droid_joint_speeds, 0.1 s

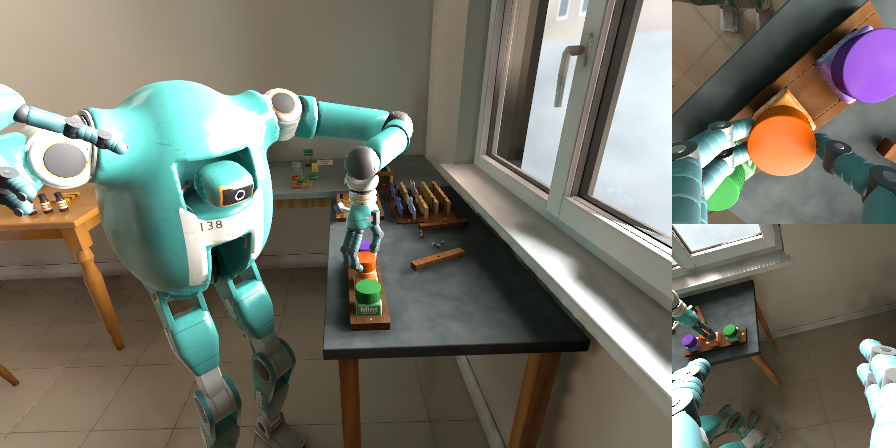R joints 12 81 58 139 115 -82 114, 319 -265 427, 57 52 -64, 59 -80 -13, 126, tips 0 -75 146, 12 74 147, -12 74 147. L joints 59 72 -54 134 -106 88 165, 335 230 89, 1 0 -100, -3 100 0, 47, tips 0 31 145, 12 -32 146, -12 -33 146. Torso joints 455. Base. Camera 828 -333 523, -66 63 -41, 71 70 -5

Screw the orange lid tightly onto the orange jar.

[0.00, 0.00, 0.00, 0.00, 0.00, 0.00, 0.00, 0.00, 0.000, 0.000, 0.000, 0.000, 0.000, 0.000, 0.000, 0.000, 0.000, -0.07, -0.04, -0.05, -0.03, -0.11, -0.04, -0.01, 0.74, 0.000, 0.000, 0.000, 0.000, 0.000, 0.000, 0.000, 0.000, 0.000, 0.000, 0.000, 0.000, 0.00]
